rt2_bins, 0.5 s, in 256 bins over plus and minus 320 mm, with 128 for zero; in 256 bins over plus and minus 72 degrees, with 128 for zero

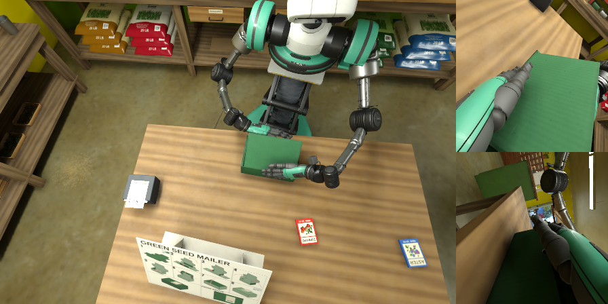R 483 -13 827, 44 55 -71, -43 82 37, 28, tips 56 104 75, 26 141 100, 4 153 102, -18 144 97, -39 120 89. L 542 54 888, -74 -52 -43, -67 62 40, 29, tips 56 -104 74, 27 -144 97, 4 -153 102, -18 -145 98, -40 -123 85. Base. Camera 959 0 1778, -37 -17 -91, -35 94 -4

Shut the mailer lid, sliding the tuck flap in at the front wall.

0 128 128 128 128 128 128 180 128 128 128 128 128 128 128 128 128 128 128 128 128 129 126 127 127 116 136 82 127 180 128 128 128 128 127 126 128 128 128 128 128 128 128 128 128 128 128 128
